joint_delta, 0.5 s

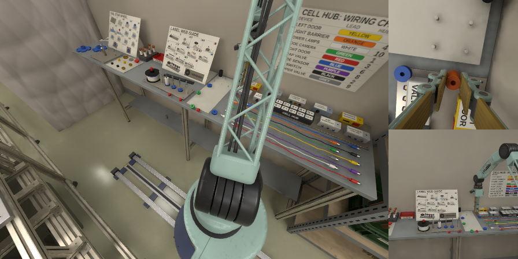R joints 71 39 97 0 44 -71, 295 -759 51, 0 0 -100, 2 -100 0, 27. Torso joints 48. Base. Camera 25 148 612, 37 -51 -77, -81 -59 0

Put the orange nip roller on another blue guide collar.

R478464495500540522490 B500500500
